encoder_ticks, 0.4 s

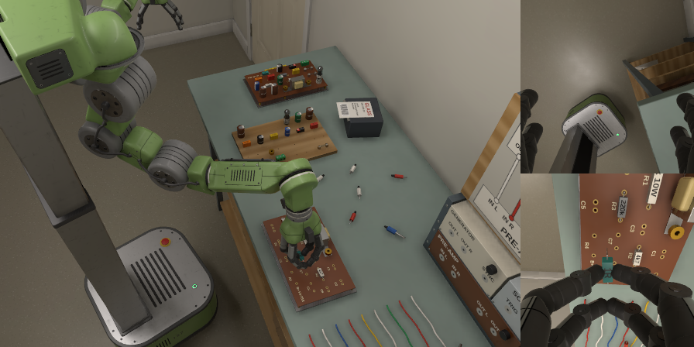R joints 54 -27 80 56 33 -123 -4, 297 -568 120, -3 -25 -97, 98 -17 1, 5, tips 18 -10 147, 18 12 147, -18 5 146, -18 -6 146. L joints 35 -11 96 26 124 143 -127, 440 447 191, 0 0 -100, 80 -60 0, 126, tips 18 74 147, 18 -74 147, -18 -74 147, -18 74 147. Torso joints 789. Base. Camera -102 -962 1124, 36 52 -77, 82 -58 -1
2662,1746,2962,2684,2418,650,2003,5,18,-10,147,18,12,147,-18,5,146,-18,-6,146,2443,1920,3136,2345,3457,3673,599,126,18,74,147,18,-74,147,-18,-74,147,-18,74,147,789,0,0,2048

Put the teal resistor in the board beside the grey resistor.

2692,1754,2890,2681,2352,744,1997,0,18,-3,144,18,0,142,-18,-2,142,-18,1,142,2443,1922,3134,2345,3457,3673,600,126,18,74,147,18,-74,147,-18,-74,147,-18,74,147,789,0,0,2048
